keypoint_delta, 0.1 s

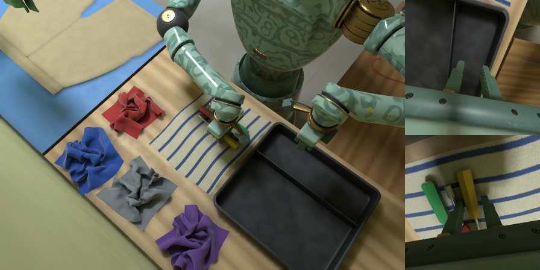R 80 914 409, 2 100 -1, -67 1 -74, 33. L 289 783 333, 1 100 0, 65 -1 76, 30. Base. Camera 933, 1 91 41, 100 -1 0

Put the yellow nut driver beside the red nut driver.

R500500500503500504497500496 L500500500 B500500500
